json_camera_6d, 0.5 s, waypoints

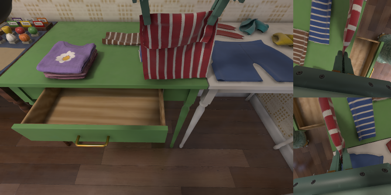R 197 -238 413, -15 50 85, 0 -86 51, 5. L 2 -236 408, 17 50 85, 1 86 -51, 3. Base. Head 0 50. Camera 1197, 0 -64 -77
{"right": {"position": [0.197, -0.238, 0.413], "rotation": [-0.988, -0.082, -0.131, 0.004, -0.860, 0.510], "gripper": 0.005}, "left": {"position": [0.002, -0.236, 0.408], "rotation": [0.986, -0.097, -0.136, 0.014, 0.862, -0.507], "gripper": 0.003}, "base": [0.000, 0.000, 0.000], "head": [0.001, 0.873]}

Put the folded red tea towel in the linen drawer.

{"right": {"position": [0.174, -0.227, 0.369], "rotation": [-0.988, -0.080, -0.131, 0.003, -0.862, 0.507], "gripper": 0.004}, "left": {"position": [-0.023, -0.226, 0.365], "rotation": [0.986, -0.097, -0.136, 0.014, 0.861, -0.508], "gripper": 0.000}, "base": [0.000, 0.000, 0.000], "head": [0.001, 0.872]}
